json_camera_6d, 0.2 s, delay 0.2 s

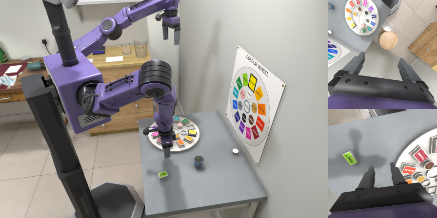R 12 206 1078, 5 80 60, -17 -58 80, 45. L 40 -376 1192, 3 81 59, -55 -48 69, 94. Base. Camera 864, -3 -81 -59
{"right": {"position": [0.012, 0.206, 1.078], "rotation": [-0.985, 0.140, -0.105, -0.168, -0.583, 0.795], "gripper": 0.045}, "left": {"position": [0.040, -0.376, 1.192], "rotation": [-0.836, 0.341, -0.431, -0.549, -0.478, 0.686], "gripper": 0.094}, "base": [0.000, 0.000, 0.000]}

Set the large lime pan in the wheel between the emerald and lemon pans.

{"right": {"position": [-0.001, 0.276, 1.010], "rotation": [-0.934, 0.154, -0.323, -0.353, -0.546, 0.760], "gripper": 0.045}, "left": {"position": [0.040, -0.376, 1.193], "rotation": [-0.836, 0.341, -0.431, -0.549, -0.478, 0.686], "gripper": 0.094}, "base": [0.000, 0.000, 0.000]}
